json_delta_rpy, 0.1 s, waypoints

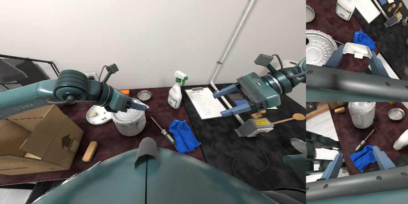R 336 -252 310, 10 72 -69, 99 -15 -1, 74. L 375 44 277, 30 -66 -69, -75 -61 27, 59. Base. Head -2 47. Camera 108 -3 578, 68 -3 -74, -4 -100 0

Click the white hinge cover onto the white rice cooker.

{"right": {"position": {"x": -3.3, "y": -29.9, "z": -2.0}, "rotation": {"roll": -1.1, "pitch": 0.3, "yaw": -0.7}}, "left": {"position": {"x": 1.8, "y": -4.1, "z": -10.0}, "rotation": {"roll": 3.8, "pitch": 7.8, "yaw": 15.3}, "grip": 0.45}, "base": {"forward": -0.1, "left": 0.0, "turn_left": 0.0}, "head": {"pan": -0.3, "tilt": -0.1}}
